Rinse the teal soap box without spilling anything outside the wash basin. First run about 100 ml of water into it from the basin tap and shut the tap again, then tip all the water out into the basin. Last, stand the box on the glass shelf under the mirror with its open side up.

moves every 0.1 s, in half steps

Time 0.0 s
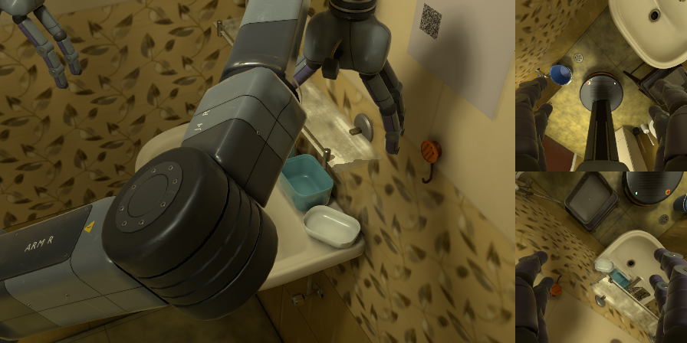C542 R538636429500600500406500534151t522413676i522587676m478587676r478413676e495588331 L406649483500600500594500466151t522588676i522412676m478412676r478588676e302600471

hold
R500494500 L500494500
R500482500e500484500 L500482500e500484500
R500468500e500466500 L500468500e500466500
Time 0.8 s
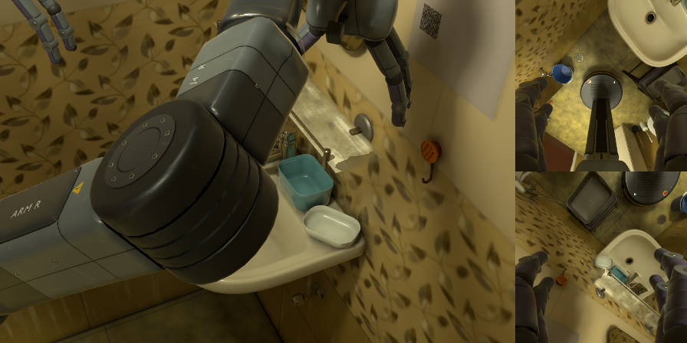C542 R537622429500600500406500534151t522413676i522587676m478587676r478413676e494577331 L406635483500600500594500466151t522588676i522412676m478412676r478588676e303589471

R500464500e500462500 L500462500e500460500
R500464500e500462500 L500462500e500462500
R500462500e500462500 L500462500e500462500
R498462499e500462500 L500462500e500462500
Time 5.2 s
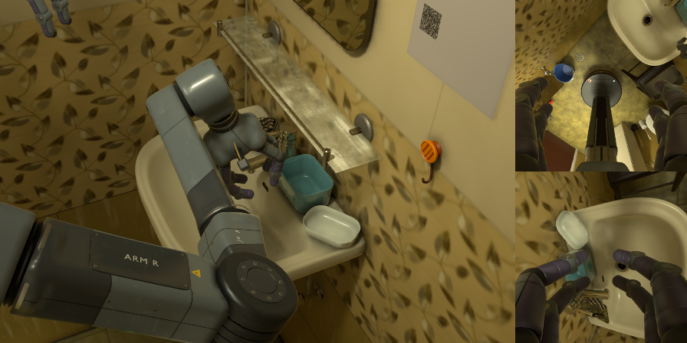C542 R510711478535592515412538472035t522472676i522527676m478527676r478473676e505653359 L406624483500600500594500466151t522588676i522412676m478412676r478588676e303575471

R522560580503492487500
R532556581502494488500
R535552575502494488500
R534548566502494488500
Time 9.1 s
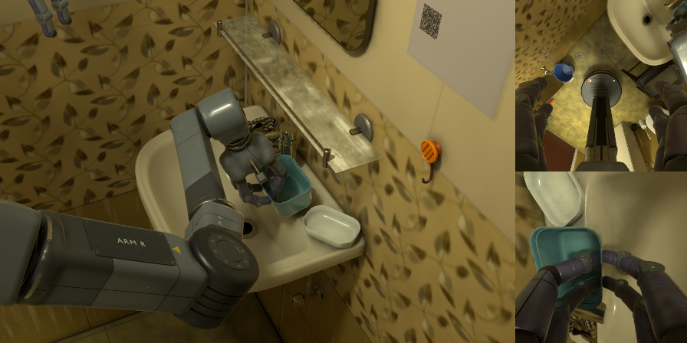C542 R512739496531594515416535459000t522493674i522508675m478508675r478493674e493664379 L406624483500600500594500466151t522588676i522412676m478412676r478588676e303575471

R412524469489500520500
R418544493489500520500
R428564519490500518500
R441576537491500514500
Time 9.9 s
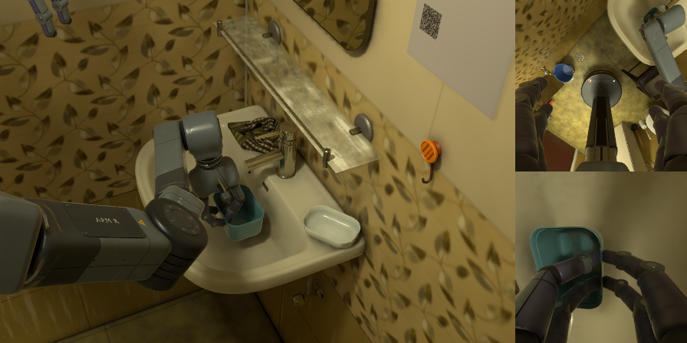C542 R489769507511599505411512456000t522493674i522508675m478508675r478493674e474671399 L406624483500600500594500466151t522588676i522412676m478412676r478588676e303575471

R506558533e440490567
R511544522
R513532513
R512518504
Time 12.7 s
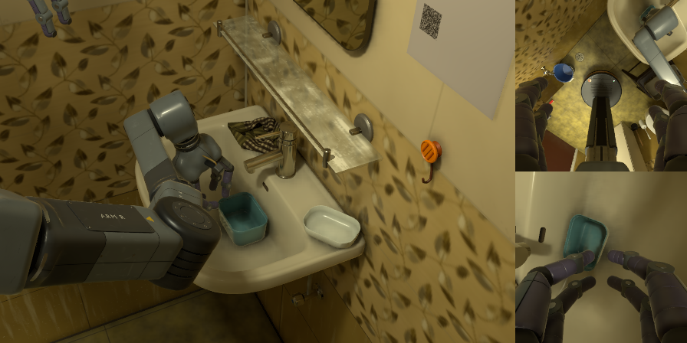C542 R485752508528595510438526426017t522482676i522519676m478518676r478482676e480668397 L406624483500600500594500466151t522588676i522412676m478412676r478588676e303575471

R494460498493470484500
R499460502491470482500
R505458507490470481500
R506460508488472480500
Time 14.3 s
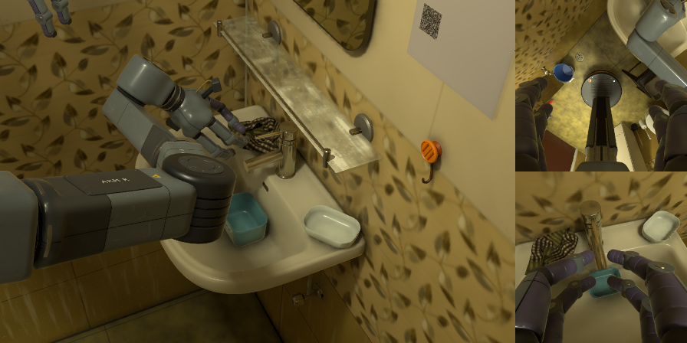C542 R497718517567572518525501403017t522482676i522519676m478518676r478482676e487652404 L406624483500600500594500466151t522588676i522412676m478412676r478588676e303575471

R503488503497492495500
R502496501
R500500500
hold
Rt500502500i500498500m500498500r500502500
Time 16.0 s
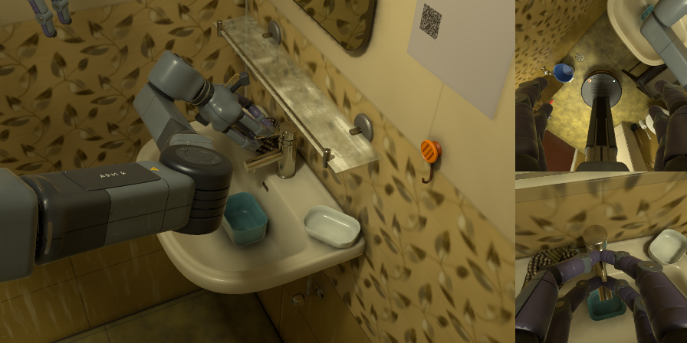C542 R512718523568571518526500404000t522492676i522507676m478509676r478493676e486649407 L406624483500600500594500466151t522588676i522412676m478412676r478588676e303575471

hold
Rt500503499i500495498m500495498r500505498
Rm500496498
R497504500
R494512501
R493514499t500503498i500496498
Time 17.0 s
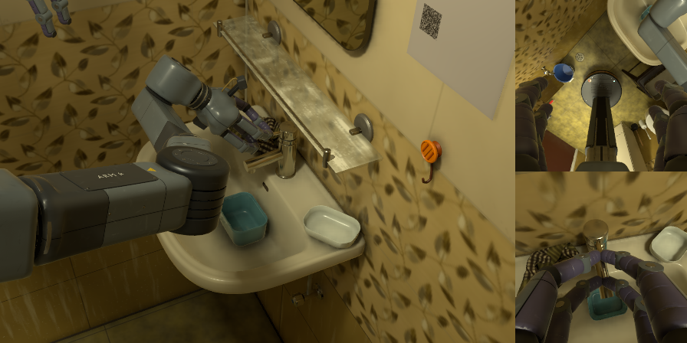C542 R511721523568571518526500403000t522492675i522508676m478509676r478493676e484651407 L406624483500600500594500466151t522588676i522412676m478412676r478588676e303575471

hold
R501494498
R504484498
R507478498
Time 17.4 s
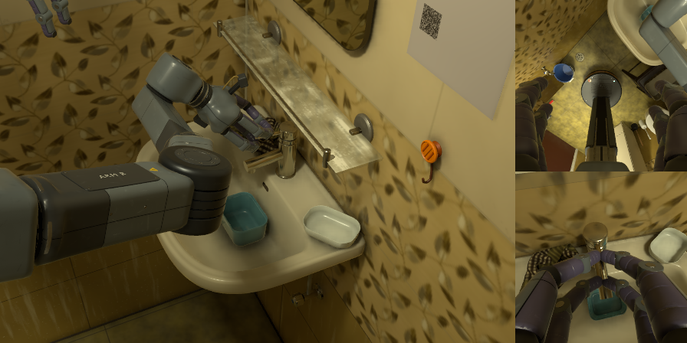C542 R511719523568571519527500404000t522491675i522507676m478509676r478493676e485650407 L406624483500600500594500466151t522588676i522412676m478412676r478588676e302575471

R507476498e511484499
R507478498m500497498
R506480499i500496498m500496498
R503488500m500497499r500502499
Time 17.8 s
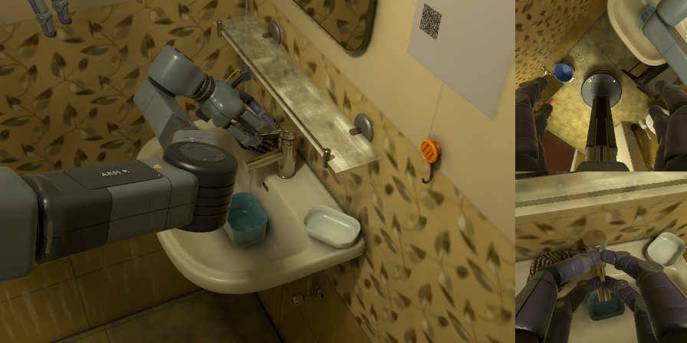C542 R513715523568571519526500404000t522491675i522507676m478508675r478495675e487648406 L407624483500600500594500466151t522588676i522412676m478412676r478588676e303575471

Rt500502499m500498499r500501499
Rm500499499
Rm500500499r500500499
R500498500r500500499
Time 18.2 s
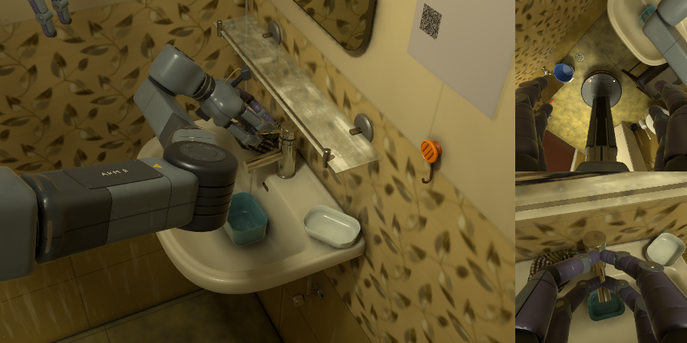C542 R513715523568571518526500404000t522491675i522507676m478509675r478494675e488647406 L407624483500600500594500466151t522588676i522412676m478412676r478588676e303575471

Rt500502499m500500499r500499499
Rm500500499
Rm500501500
hold
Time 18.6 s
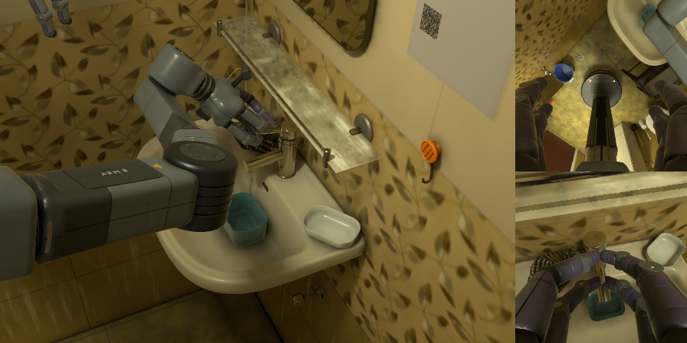C542 R513715523568571518526500404000t522491675i522507676m478510674r478493674e487647406 L407624483500600500594500466151t522588676i522412676m478412676r478588676e303575471

hold
Rm500499500
hold
hold
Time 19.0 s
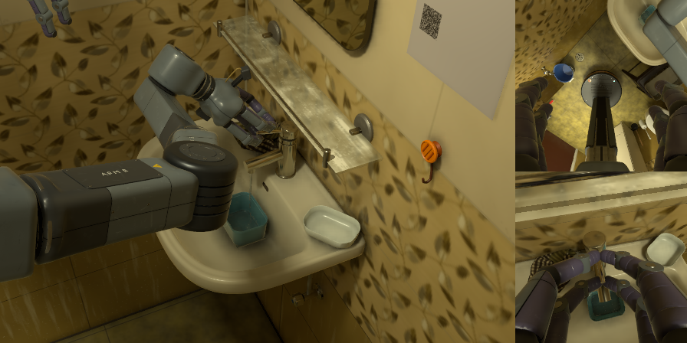C542 R513715523568571518526500404000t522491675i522507676m478510675r478493674e487647406 L407624483500600500594500466151t522588676i522412676m478412676r478588676e303575471

Rr500501500
Rm500498499
Ri500497499r500502500
hold
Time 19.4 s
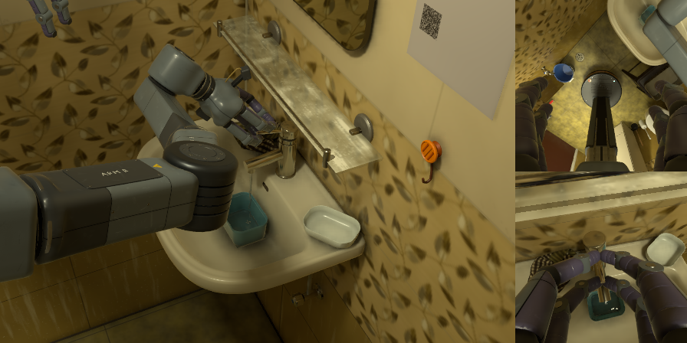C542 R513715523568571518526500404000t522491675i522507676m478510675r478493675e488647406 L406624483500600500594500466151t522588676i522412676m478412676r478588676e303575471

hold
Rm500498499r500502499
hold
hold
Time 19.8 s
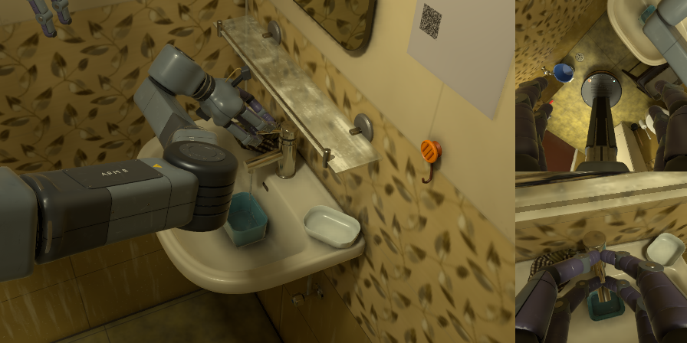C542 R513715523568571518526500404000t522491675i522507676m478510674r478494675e488647406 L406624483500600500594500466151t522588676i522412676m478412676r478588676e303575471

hold
hold
Rm500497500
hold
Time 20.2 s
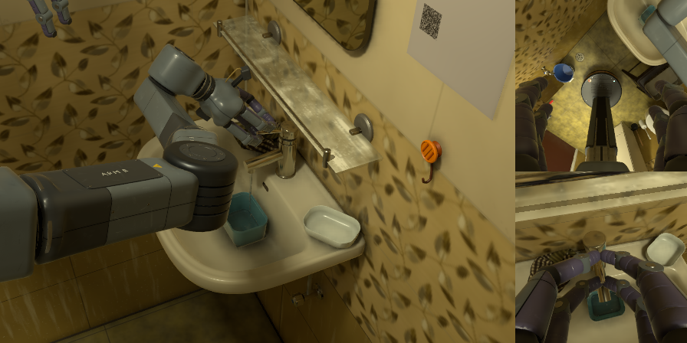C542 R513715523568571518526500404000t522491675i522507676m478510675r478494675e487647406 L406624483500600500594500466151t522588676i522412676m478412676r478588676e303575471

hold
Rm500498499
hold
hold
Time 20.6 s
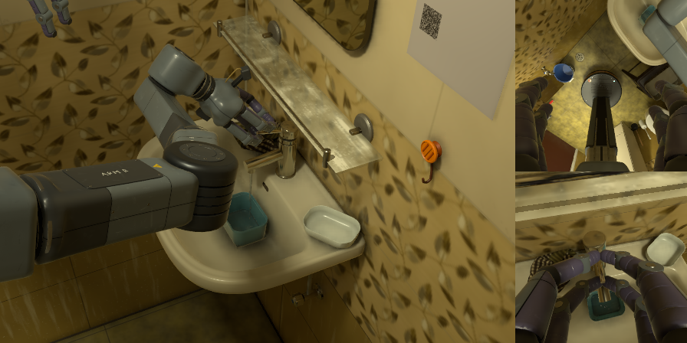C542 R513715523568571518526500404000t522491675i522507676m478509675r478494675e487647406 L407624483500600500594500466151t522588676i522412676m478412676r478588676e303575471

hold
hold
hold
Rm500499499
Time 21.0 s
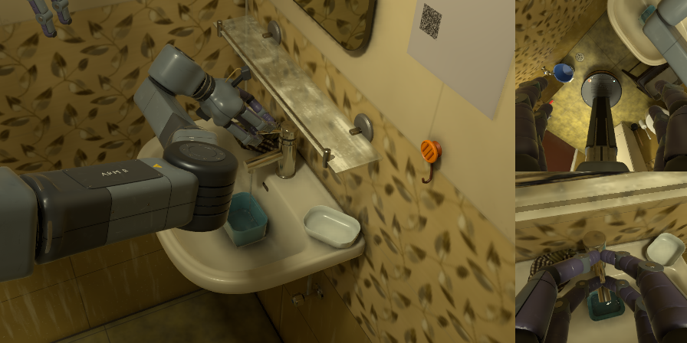C542 R513715523568571518526500404000t522491675i522507676m478509675r478494675e487647406 L407624483500600500594500466151t522588676i522412676m478412676r478588676e303575471

hold
hold
hold
hold
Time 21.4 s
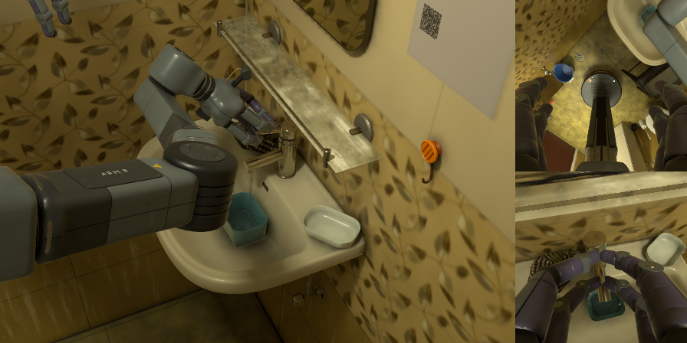C542 R513715523568571518526500404000t522491675i522507676m478510675r478494674e487647406 L407624483500600500594500466151t522588676i522412676m478412676r478588676e303575471

hold
hold
hold
hold
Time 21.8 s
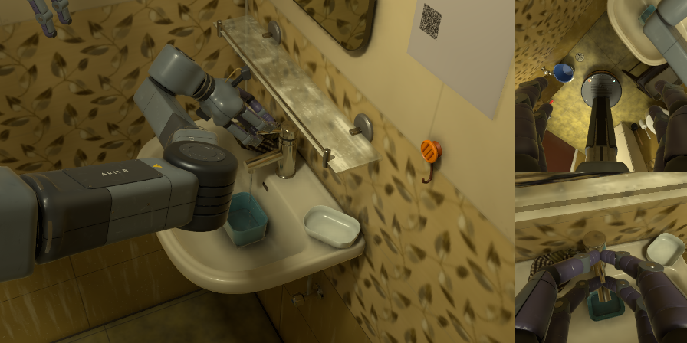C542 R513715523568571518526500404000t522491675i522507676m478510675r478494674e487647406 L407624483500600500594500466151t522588676i522412676m478412676r478588676e303575471

hold
Rr500501499
hold
hold
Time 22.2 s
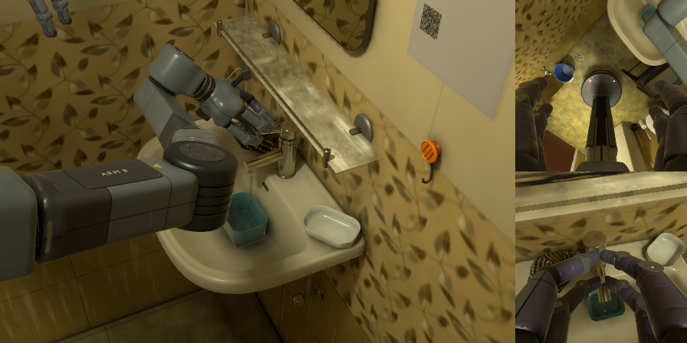C542 R513715523568571518526500404000t522491675i522507676m478510675r478493674e487647406 L407624483500600500594500466151t522588676i522412676m478412676r478588676e303575471

Rr500501500
hold
hold
hold
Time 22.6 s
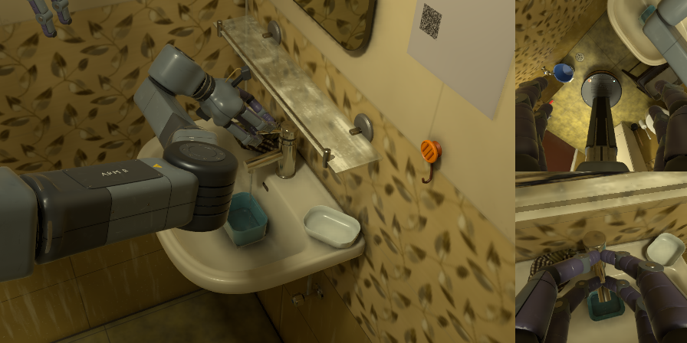C542 R513715523568571518526500404000t522491675i522507676m478510675r478493675e487647406 L407624483500600500594500466151t522588676i522412676m478412676r478588676e303575471

hold
hold
hold
hold
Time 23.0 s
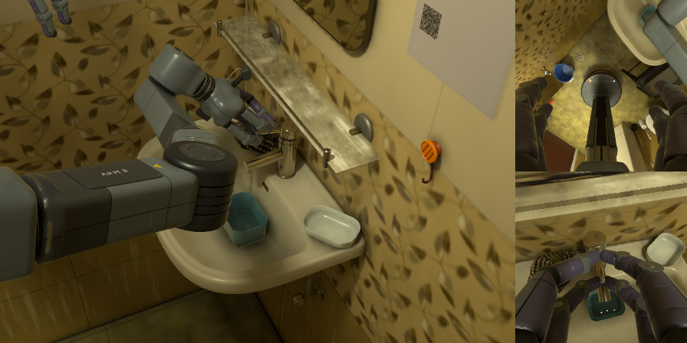C542 R513715523568571518526500404000t522491675i522507676m478510675r478493675e487647406 L407624483500600500594500466151t522588676i522412676m478412676r478588676e303575471

hold
Rr500502499
hold
hold
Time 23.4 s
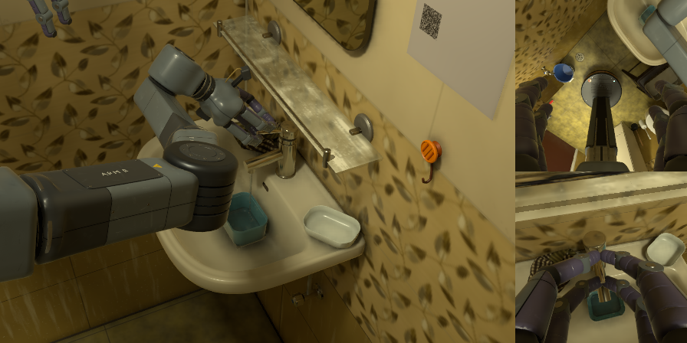C542 R513715523568571518526500404000t522491675i522507676m478510675r478493674e487647406 L407624483500600500594500466151t522588676i522412676m478412676r478588676e303575471

hold
hold
hold
hold
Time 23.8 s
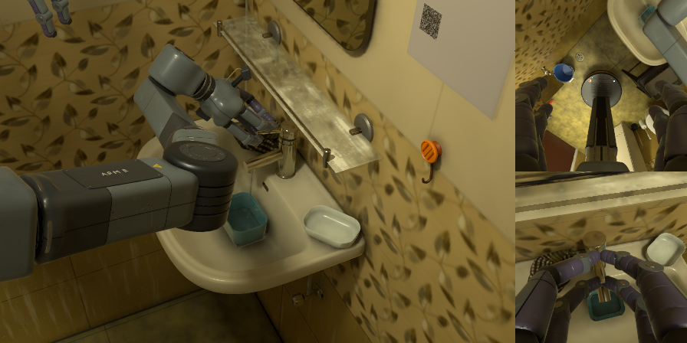C542 R513715523568571518526500404000t522491675i522507676m478510675r478493674e487647406 L407624483500600500594500466151t522588676i522412676m478412676r478588676e303575471

hold
hold
hold
hold
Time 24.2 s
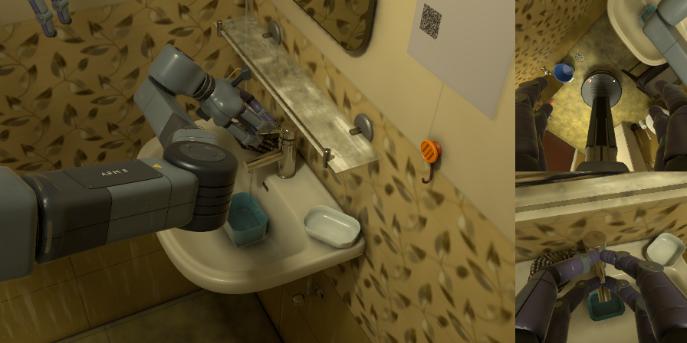C542 R513715523568571518526500404000t522491675i522507676m478510675r478493674e487647406 L407624483500600500594500466151t522588676i522412676m478412676r478588676e303575471

hold
R500500500
R497506500
R494514501
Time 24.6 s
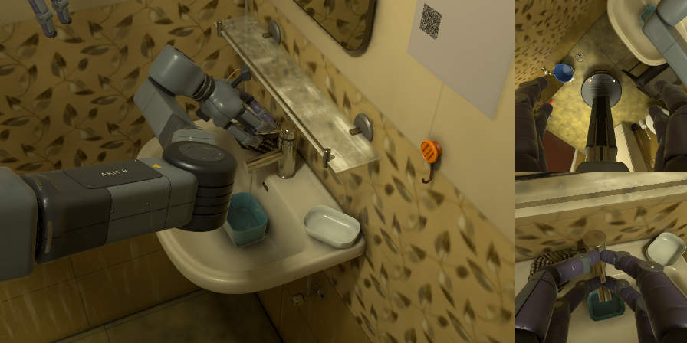C542 R512716523568571519526500404000t522491675i522507676m478510675r478494674e487648406 L406624483500600500594500466151t522588676i522412676m478412676r478588676e303575471

R494520501
R494522501
R493522499
R493520499m500498499
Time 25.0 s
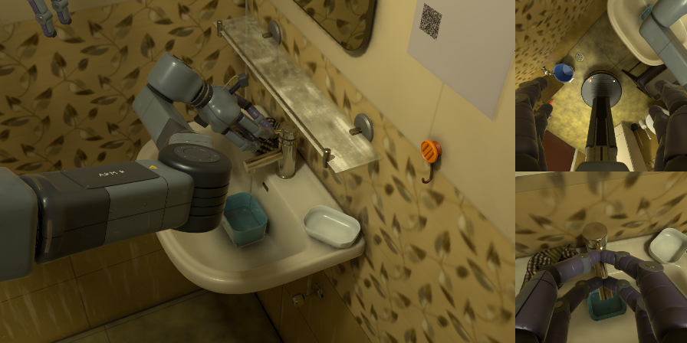C542 R511720523568571518526500403000t522492675i522507675m478510675r478493674e486649407 L406624483500600500594500466151t522588676i522412676m478412676r478588676e303575471

R494518501t500512494i500481490m500481491r500518491
R496514502t500524487i500465478m500466480r500533479
Rt500519490i500471483m500471484r500528484
R497508500t500514493i500477488m500477489r500522489
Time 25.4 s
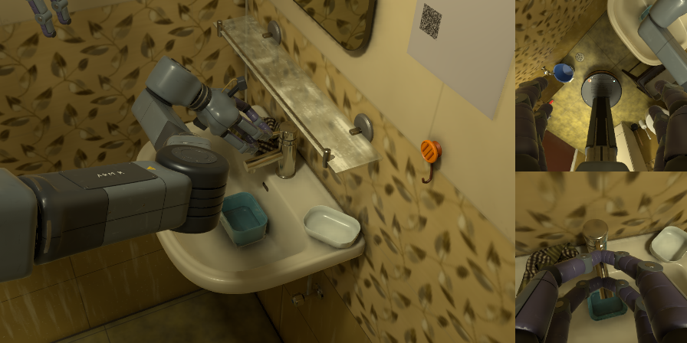C542 R511721523569570519526500403000t522495674i522506675m478508674r478495674e485650408 L406624483500600500594500466151t522588676i522412676m478412676r478588676e303575471

Rt500510496i500482492m500483493r500517493
Rt500506498i500487495m500488496r500512496
Rt499502499i500493497m500493498r500507498
Rt499503499i500493497
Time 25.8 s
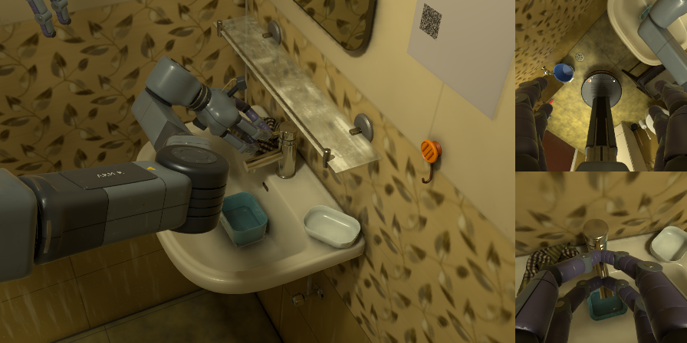C542 R511721523569570519526500403000t523494674i522506675m478509675r478494675e485650408 L406624483500600500594500466151t522588676i522412676m478412676r478588676e302575471

R496508499t499502500i500494498m500493498r500506498
R481500492t500484506i500514505m500512504r500487505
R464496481499496502500t500448509i500552508m500550507r500448508
R446508469498488506500t500432503i500574502m500569503r500431503
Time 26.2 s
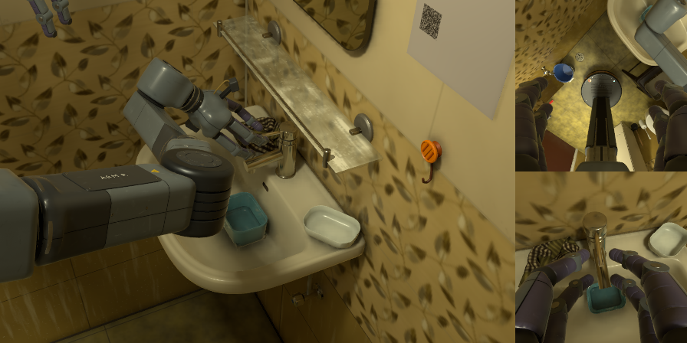C542 R505721521567571520529500404056t522460684i522535683m478537683r478465684e486650406 L407624484500600500594500466151t522588676i522412676m478412676r478588676e303575471

R439524461497482510500t500442496i500566495m500564496r500434495
R440548459495480509500t500466492m500537492
R448568466496482507500t500484495
R462584477498488506500
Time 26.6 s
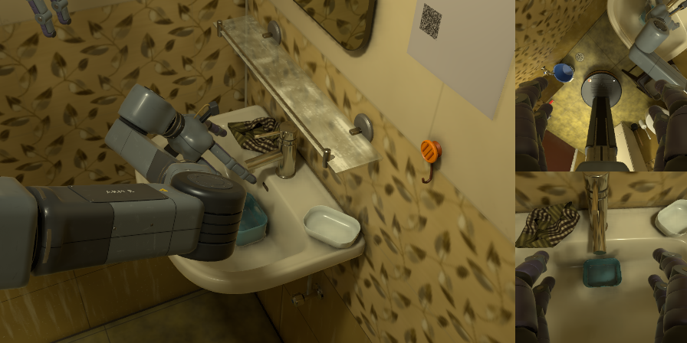C542 R493733513560575527542500409151t523413676i522586676m478586676r478414677e490654398 L406623483500600500594500466151t522588676i522412676m478412676r478588676e303575471

R474592487499494504500
R482596490
R486594491t500501500
R488586493
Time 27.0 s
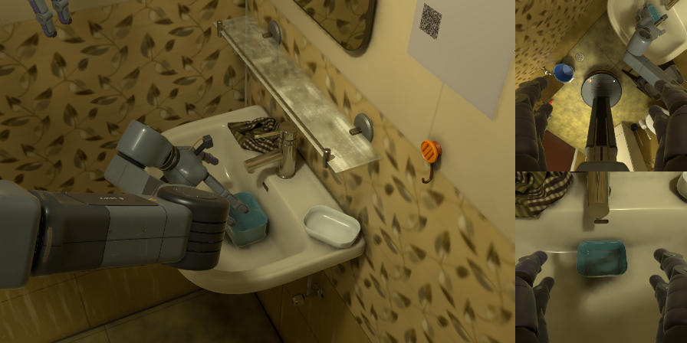C542 R489755511558577527543500410151t523412676i522587676m478587676r478413676e485661399 L406624484500600500594500466151t522588676i522412676m478412676r478588676e303575471

R491576495500498500500
R494558495
R495540496
R497520497
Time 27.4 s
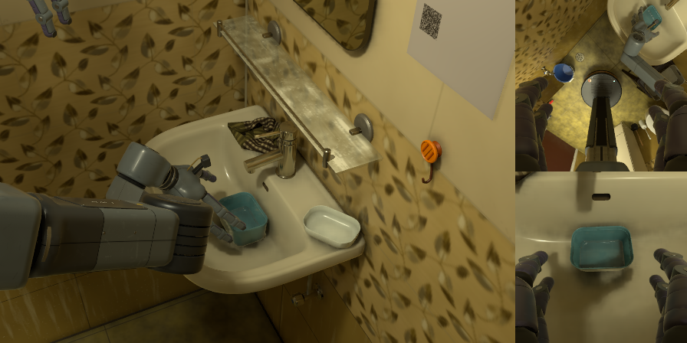C542 R487766510558576528544499410151t523413676i522587676m478587676r478413676e479666400 L406624483500600500594500466151t522588676i522412676m478412676r478588676e303575471

hold
R500498500
hold
R502500501t500504500i500496500m500495500r500504500
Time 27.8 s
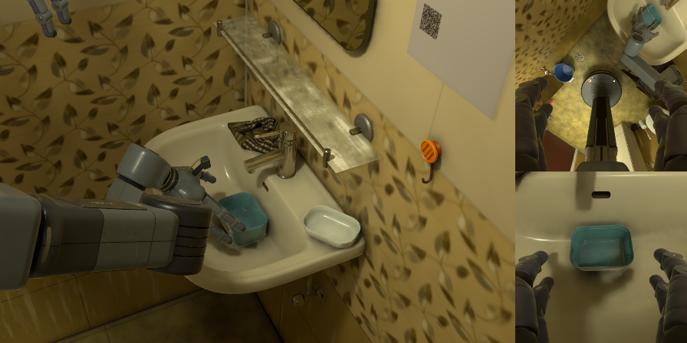C542 R487766510558577528544500410151t523413676i522587676m478587676r478413676e478666400 L406624483500600500594500466151t522588676i522412676m478412676r478588676e303575471

R511512506t500505500i500495500
R521526509499498502500t500505500m500495500r500504500
R530536511499496502500t500503500i500496500m500495500r500503500
R534540515500496503500t500503500i500496500m500495500r500503500
